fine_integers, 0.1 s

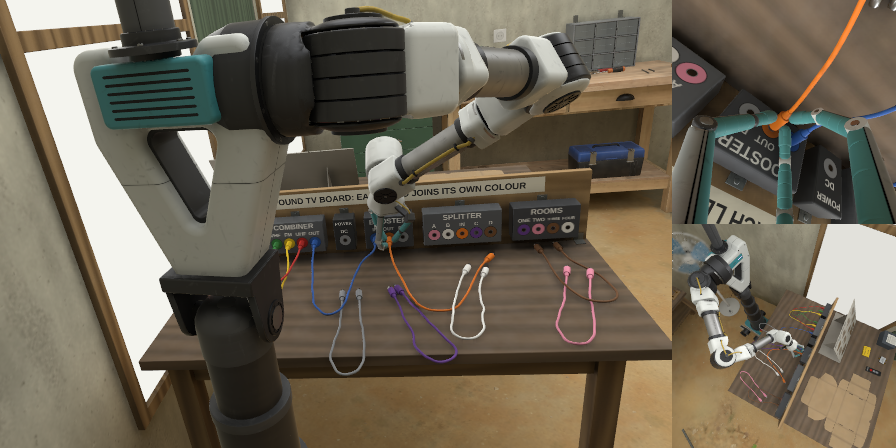R 615 -100 67, 47 12 -87, -32 95 -4, 13, tips 0 -17 199, 12 7 198, -7 6 198. Base. Camera -497 -338 616, 87 29 -40, 27 -96 -11
61511,-9955,6654,-4386,26003,618,1342,0,-1663,19919,1177,700,19825,-713,551,19800,0,0,0

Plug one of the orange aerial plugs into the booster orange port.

61172,-10153,6527,-5421,26531,402,1828,0,-1973,19919,1425,746,19825,-1065,750,19800,12,-13,0
